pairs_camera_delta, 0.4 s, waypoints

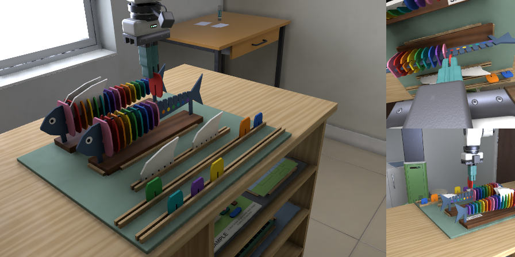R -100 -132 839, 2 88 47, 69 -35 63, 3. Camera 1259, -2 -88 -48

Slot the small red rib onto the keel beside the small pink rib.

position x=-2 y=+2 z=+4 rotation rx=+0.1 ry=-2.6 rz=-1.5 grip=-3
